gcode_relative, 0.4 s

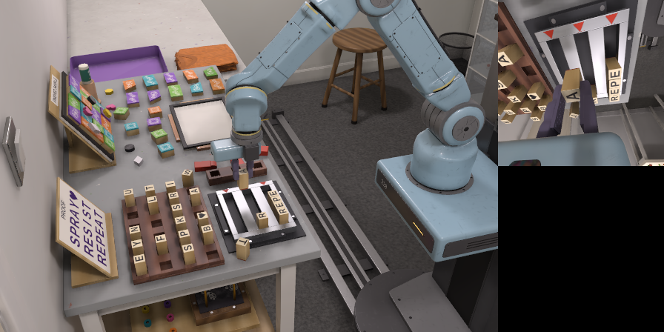R 567 1 90, 2 1 -100, -100 -4 -2, 20. Base. Camera 779 939 794, -18 -79 -58, -97 25 -3

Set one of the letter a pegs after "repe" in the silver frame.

G91 G1 X-55.8 Y-3.2 Z-9.9 A0.0 B0.7 C0.0 S0.5
